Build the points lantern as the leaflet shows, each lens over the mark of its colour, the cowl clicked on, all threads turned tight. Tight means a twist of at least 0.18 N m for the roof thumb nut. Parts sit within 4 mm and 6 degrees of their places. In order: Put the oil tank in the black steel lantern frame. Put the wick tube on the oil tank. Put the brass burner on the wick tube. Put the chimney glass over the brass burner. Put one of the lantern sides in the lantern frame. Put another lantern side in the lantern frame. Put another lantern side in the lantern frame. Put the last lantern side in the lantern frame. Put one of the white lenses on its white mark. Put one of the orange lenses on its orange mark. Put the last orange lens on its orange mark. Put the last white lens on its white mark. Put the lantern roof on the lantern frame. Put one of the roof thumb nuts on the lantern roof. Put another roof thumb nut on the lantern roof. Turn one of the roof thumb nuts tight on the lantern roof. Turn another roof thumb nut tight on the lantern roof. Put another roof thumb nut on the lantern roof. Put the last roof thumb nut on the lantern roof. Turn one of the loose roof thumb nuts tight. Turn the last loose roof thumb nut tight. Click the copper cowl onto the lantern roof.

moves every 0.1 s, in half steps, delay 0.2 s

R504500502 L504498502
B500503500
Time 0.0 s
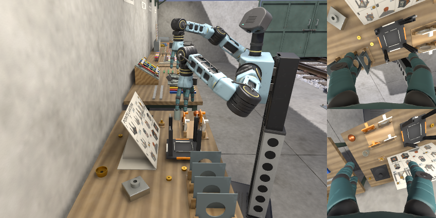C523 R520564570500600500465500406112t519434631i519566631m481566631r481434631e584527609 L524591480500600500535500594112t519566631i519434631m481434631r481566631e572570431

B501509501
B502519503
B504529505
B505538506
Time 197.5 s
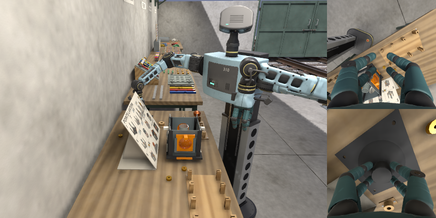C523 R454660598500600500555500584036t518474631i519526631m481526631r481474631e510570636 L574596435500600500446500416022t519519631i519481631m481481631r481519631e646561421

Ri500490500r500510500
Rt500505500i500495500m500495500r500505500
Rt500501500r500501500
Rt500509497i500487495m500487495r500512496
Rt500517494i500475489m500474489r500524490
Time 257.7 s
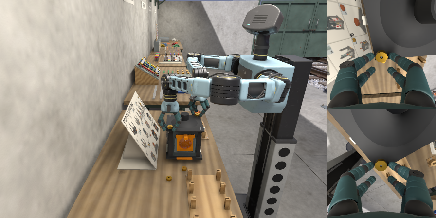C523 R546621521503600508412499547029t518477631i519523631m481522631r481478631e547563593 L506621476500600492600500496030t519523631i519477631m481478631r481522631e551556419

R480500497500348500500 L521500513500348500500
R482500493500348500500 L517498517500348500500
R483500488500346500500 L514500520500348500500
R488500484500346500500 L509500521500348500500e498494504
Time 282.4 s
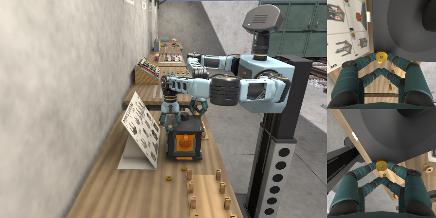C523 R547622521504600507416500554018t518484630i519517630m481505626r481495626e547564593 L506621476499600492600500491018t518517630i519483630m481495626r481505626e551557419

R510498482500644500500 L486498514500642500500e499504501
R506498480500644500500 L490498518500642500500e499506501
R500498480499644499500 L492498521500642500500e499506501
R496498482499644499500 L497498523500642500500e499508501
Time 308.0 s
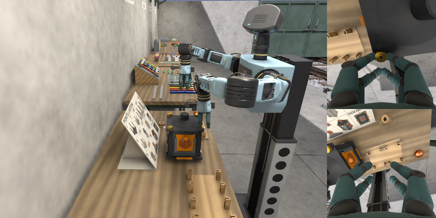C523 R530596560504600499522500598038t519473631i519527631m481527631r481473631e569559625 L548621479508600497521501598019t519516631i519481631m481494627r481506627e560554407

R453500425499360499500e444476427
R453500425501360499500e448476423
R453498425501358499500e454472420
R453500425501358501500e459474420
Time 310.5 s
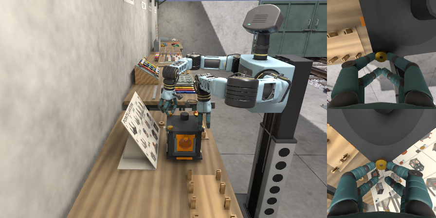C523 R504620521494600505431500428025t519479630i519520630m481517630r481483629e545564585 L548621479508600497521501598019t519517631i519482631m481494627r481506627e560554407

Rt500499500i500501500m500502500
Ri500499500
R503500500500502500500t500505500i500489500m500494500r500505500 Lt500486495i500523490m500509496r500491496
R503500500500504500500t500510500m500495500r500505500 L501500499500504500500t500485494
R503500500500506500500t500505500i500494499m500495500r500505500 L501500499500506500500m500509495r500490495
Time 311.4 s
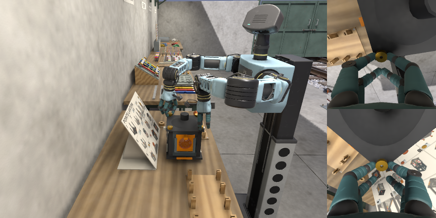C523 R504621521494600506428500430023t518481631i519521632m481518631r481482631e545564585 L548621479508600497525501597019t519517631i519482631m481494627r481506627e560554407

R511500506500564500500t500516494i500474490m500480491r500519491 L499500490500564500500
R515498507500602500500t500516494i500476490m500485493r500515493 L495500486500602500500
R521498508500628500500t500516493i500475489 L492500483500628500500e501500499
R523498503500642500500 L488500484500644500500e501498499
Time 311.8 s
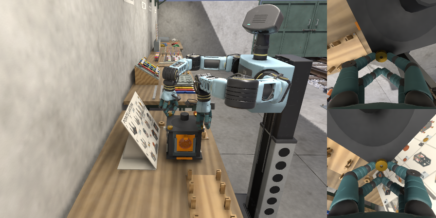C523 R505621521496600507415500448019t518483631i519518631m481505627r481494627e545564585 L547621478507600495545501589019t519517631i519482631m481494627r481506627e560554407

R524498499500648500500t500516494 L483500486500648500500e503498497
R523498495500652500500 L480500491500652500500e501502499
R521498491500652500500 L479500495500652500500e501504499
R520500486500652500500 L480500500501652501500e504504496
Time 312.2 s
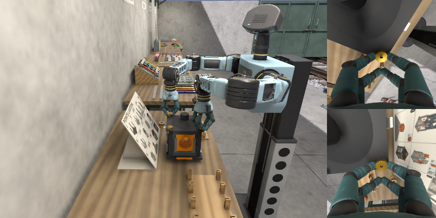C523 R508621522502600508403500525019t518483631i519518631m481505627r481494626e545565585 L545621475502600492596501529018t519517631i519482631m481494627r481506627e560554406

R514500483500652500500 L480500505501652501500e504504496
R512498480500652500500 L483500508501652501500e504506496
R508498479500652500500 L486500514500652500500e501502499
R502498479500652500500 L488500517500652500500
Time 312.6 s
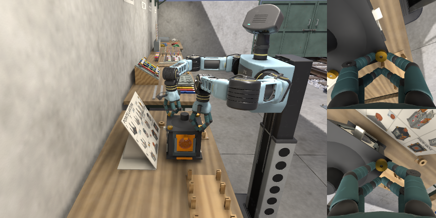C523 R511621519507600504456500590019t518483631i519518631m481505627r481494626e545566584 L541621476495600494584501446018t519516631i519482631m481494627r481506627e561555406

R498500480500652500500 L493500518500652500500
R493500481500652500500 L498500521501652501500
R489500483500652500500 L501500521501652501500e499508501
R485500487500652500500 L507500521501654501500e499502501
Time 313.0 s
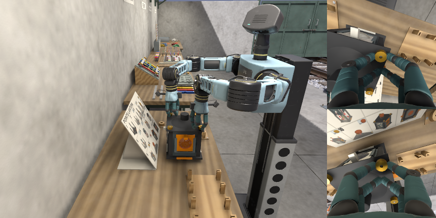C523 R511621516508600497540500591019t518483631i519518631m481505627r481494626e545567584 L539621479492600500513501401019t519516630i519481631m481494627r481506627e561555405

R483498491500652500500 L511500520501654501500e499502501
R482498495500652500500 L517500517501654501500e499504501
R480500500500652500500 L518500513500652500500e496504504
R480500505500652500500 L521500510500652500500
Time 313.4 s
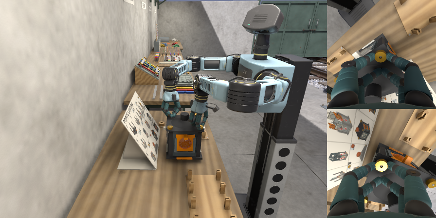C523 R509621513503600492596500528019t518483631i519518631m481505627r481494626e545567584 L540621482495600507432501426018t519515630i519481631m481494627r481506627e561556405

R481498510500652500500 L524500505500652500500
R484498512500652500500 L525500501500652500500t500487495i500525489
R486498517501652501500e500488500 L524500496500652500500e494504506
R491500520501652501500e500488500 L523500492500654500500e494504506
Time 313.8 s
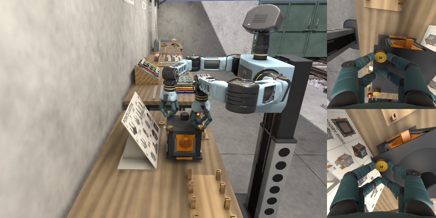C523 R505621514496600493584499445019t518483631i519518631m481505627r481494626e545566584 L543621484502600508400501504018t518515630i519481631m481494627r481506627e560557406

R495500521501652501500 L520500486501654499500e497500503
R500498520500626500500 L516500485501626499500
R501498513500580500500 L510500490501580499500
hold
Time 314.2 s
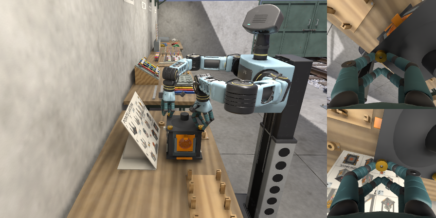C523 R503621517492600499512500401019t518483631i519518631m481505627r481494626e545564584 L546621483507600504439501579018t518516631i519481631m481494627r481506627e560558406

hold
hold
hold
R503500500500496500500t500512496i499481493m500493497r500507497 L501500499501496501500t500489497i500518493m500507497r500493497
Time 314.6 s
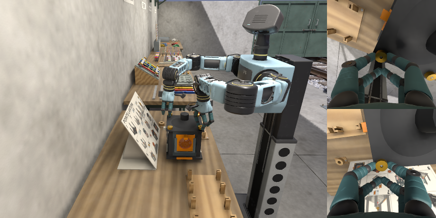C523 R503621518492600501488500401019t518483631i519518631m481505627r481494626e545564584 L547621482509600503460501592018t518516631i519482631m481494627r481506627e560558406

R503500500500494500500t500504499i500493498m500498499r500502499 L503500497501494501500t500496499i500506498m500502499r500498499
R501500499500492500500t500499500i500501500m500501500r500499500 L503500497501492501500t500501500i500499500m500499500r500501500
R501500499500484500500t500497500i500503500m500503500r500497500 L503500500501482501500t500503499i500496500m500497500r500503500
R503498492500446500500t500495500i500504500m500505500r500495500 L497498506500444500500t500504499i500495500m500495500r500505500
R505496485500402500500m500504500r500496500 L493498513499400501500m500496500r500504500
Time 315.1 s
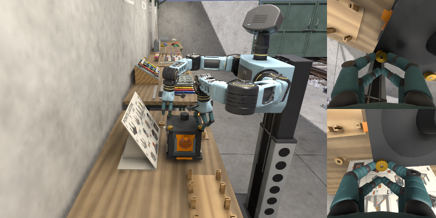C523 R503621518492600501490500400021t518482631i519519632m481506627r481493627e545564585 L547621481508600503458500591021t518518631i519482631m481493627r481507627e560558406

R507496482499368501500t500498500m500507502r500494502 L487496515499368501500i500499500e497494503
R512498483499352501500m500509503r500492503 L486498514499354501500m500494502r500506502e499490501
R517498486499348501500i500500499m500509503r500492503 L481498510500348500500t500500501m500492503r500508503e500488503
R520500486500348500500m500508502r500493502 L480498505500348500500m500491503r500509503
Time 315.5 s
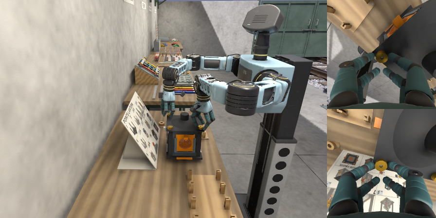C523 R503621516493600497534500406029t518477631i519523632m481511628r481488627e545565584 L546621483505600506423500563029t518522630i519477631m481489627r481511627e560558406

R523500492500348500500 L480500500500346500500m500493502r500507502
R523500495500348500500r500496501 L480500494500348500500m500495501
R525498501500348500500 L482500490500348500500m500497501r500503501e500494500
R524498505500348500500 L485498487500348500500e500490503
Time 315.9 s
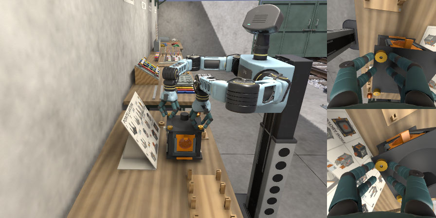C523 R506621513498600492594500465029t518478631i519523631m481520630r481480630e545566585 L542621484499600508402500482028t518522631i519478631m481481630r481520630e560557406

R524498510500348500500 L490498484499348501500e499492501
R520500515499346501500 L493498481499346501500e499496501
R515498519499346501500 L499500479500346500500e500494503
R512500521500348500500 L502500479500348500500
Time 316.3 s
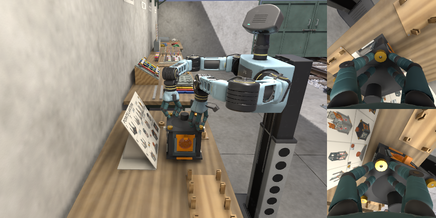C523 R510621514505600493587499549029t518478631i519523631m481522631r481478631e545566584 L539621481493600504450500413029t518522631i519478631m481478631r481522631e561556406

R508498523500348500500 L508498479500348500500
R505498523500348500500 L512498480499348501500
R500498523500348500500 L517498483500348500500e500496503
R495500521500348500500 L521500488500348500500e500494503
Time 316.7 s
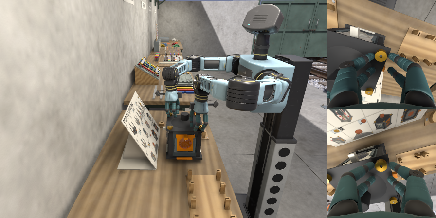C523 R512621517508600499518500598029t518478631i519523631m481522631r481478631e545566585 L539621478493600497535500406028t518522631i519478631m481478631r481522631e561555406

R490500521500348500500 L523498492500348500500
R487498518500348500500 L524500496499346499500
R483498514500348500500 L524498502499346499500
R481498510500346500500 L525500506499348499500e497500503
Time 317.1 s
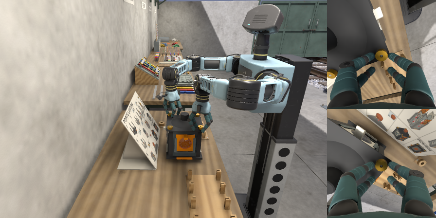C523 R511621520506600505437500577029t518478631i519523631m481522631r481478631e545566584 L542621475497600493594500466028t518522631i519478631m481478631r481522631e561555406

R480500502500346500500 L522500512499348501500e499492501
R482500498500348500500 L520500515499348501500
R482500493500348500500 L517500517499348501500
R483500491500356500500 L512500519500356500500
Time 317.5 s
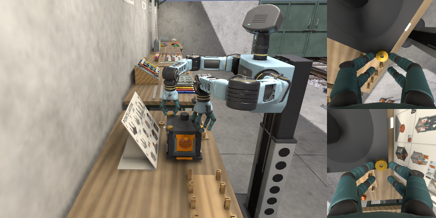C523 R507621522500600508400500501029t518478631i519523631m481522631r481478631e545565585 L545621476504600493586500551028t518522631i519478631m481478631r481522631e561555406

R487500493500396503500 L508500514500396500500
R494500497500442503500 L505500509500442500500
hold
hold
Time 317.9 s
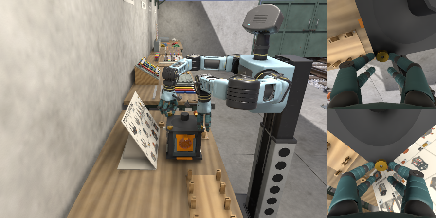C523 R504621521494600506430500428029t518478631i519523631m481522631r481478631e545565584 L547621478508600498523500597028t518522631i519478631m481478631r481522631e561555406

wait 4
R504498502
hold
hold
R503498503
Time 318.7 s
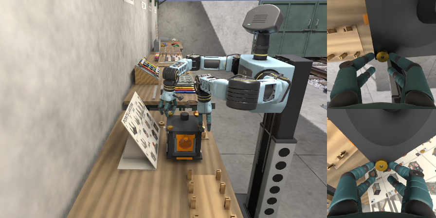C523 R504621520493600505437500422029t518478631i519523631m481522631r481478631e545565585 L548621479508600499514500599028t518522631i519478631m481478631r481522631e561555406

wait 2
R503498503500504497500t500505500i500496500m500496500r500504500 L503498503500502500500t500494500i500504500m500505500r500495500
R503498503500506497500 L503496506500506500500
R504498502500508497500t500505500i500496500r500504500 L503496506500508500500t500499500i500504500m500505500r500495500
R504498502500514500500t500504500i500501500m500496500r500504500 L501498501500516500500i500504500m500504500r500496500e497492506
R508498506500548500500t500502499i500497499m500498499r500503499 L500498494500548500500t500495499i500504499m500504499r500496499
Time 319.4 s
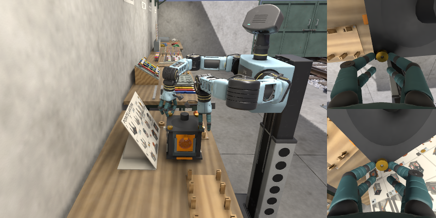C523 R504621521494600505436500423024t518481631i519521631m481519631r481480631e545565585 L548621479508600499515500599023t518519632i519480631m481481631r481519631e561555406

R514500509500590500500t500507497i500488496m500490496r500510496 L497500489500588500500t500489496i500513495m500512495r500488495
R518500510500624500500t500513495i500480493m500483493r500517493 L492500486500624500500t500484494i500521492m500518492r500482492
R521500508500642500500t500514494i500477491m500482492r500518492 L488500484500642500500t500484493i500523490m500518491r500482491e499504501
R524498505500650500500t500515494i500477491r500513494 L483498486500650500500i500523490m500512494r500488494e500498500
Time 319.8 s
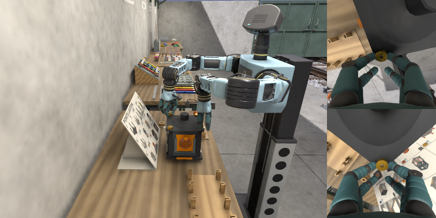C523 R505621521496600507420501440021t518483631i519520631m481515629r481485630e545565585 L548621478508600497538500593020t518517631i519481631m481487630r481513630e560554406

R524498499500654500500m500491496 L480498491500654500500t500484494m500510495r500490495
R523500495500654500500 L477498497500654500500
R521500491500654500500 L477498502500654500500
R519500488500654500500e500500500 L479498507500654500500e499500501
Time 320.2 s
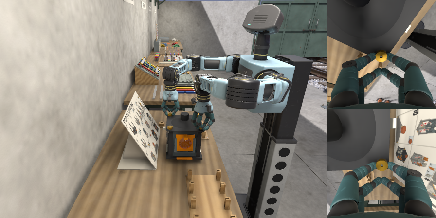C523 R508621522502600508402501518019t518484630i519518631m481506626r481494626e545566585 L545621476503600492594500535018t518516631i519482631m481494627r481506627e560554406

R516498485500654500500 L480498511500654500500e499500501
R510498482500654500500 L483498517500654500500e499498501
R506500480500654500500 L487498521500654500500e497504503
R500500480500654500500 L490498524500654500500e499506499
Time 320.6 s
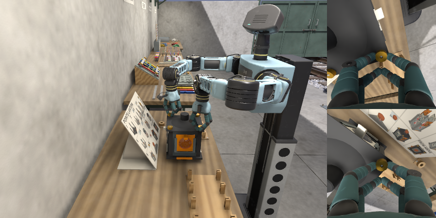C523 R511621520507600504451500587018t518484630i519518631m481506626r481494626e545566585 L541621476496600493586500450018t518517631i519482631m481494627r481506627e560555406

R496498482500654500500 L497498525501654501500e501502499
R492500483500654500500 L501500527501654501500
R488498487499654501500 L505498526500654500500
R486500491499654501500 L511498526500654500500
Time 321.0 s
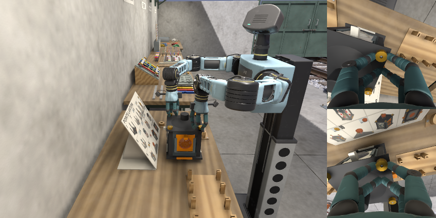C523 R512621516507600497536500593018t518484630i519518631m481506626r481494626e545566585 L539621479492600498516500401018t518517631i519482631m481494627r481506627e560555406

R483498494499654501500 L515498522500654500500e499508501
R482500498500654500500 L521500519500654500500e500506497
R482500504500654500500 L522498515500654500500t500485494i500521491m500509496r500491496e500504497
R483500508500654500500 L525498509500654500500e500502500
